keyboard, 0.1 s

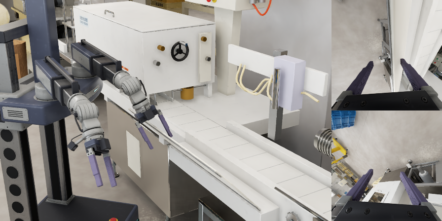R -199 715 1271, 28 77 -58, 36 47 81, 80. L -36 744 1650, 44 89 -14, 83 -34 44, 80. Camera 1664, -1 35 94, 100 2 0

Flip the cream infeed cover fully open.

L> a12 f5 s7 j3
